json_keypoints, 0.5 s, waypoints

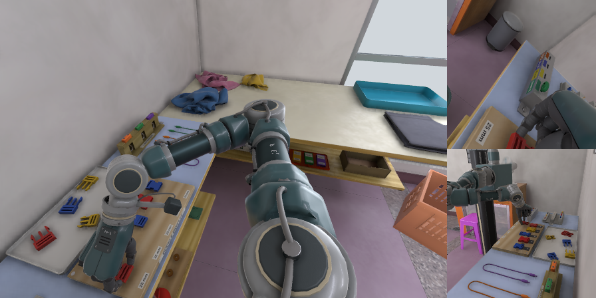R 350 -107 37, 9 3 -100, -23 97 1, 16, tips 15 25 124, 16 67 125, 7 45 63, -10 41 57, -21 41 51. Camera 93 -79 509, 36 -67 -65, -88 -47 0
{"arm": {"points": [339.3, -111.1, 156.4, 354.5, -124.7, 36.8, 346.0, -89.4, 37.2], "thumb": [14.9, 24.7, 123.9], "index": [16.0, 67.3, 125.0], "middle": [6.5, 44.8, 62.9], "ring": [-10.2, 41.1, 56.7], "little": [-21.5, 41.0, 51.4]}}

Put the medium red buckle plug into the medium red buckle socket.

{"arm": {"points": [338.8, -110.8, 149.7, 359.4, -116.2, 31.1, 355.3, -95.7, 31.3], "thumb": [16.1, 39.9, 120.1], "index": [17.2, 53.4, 121.3], "middle": [6.5, 44.3, 63.5], "ring": [-10.1, 43.0, 55.8], "little": [-21.2, 41.4, 50.9]}}
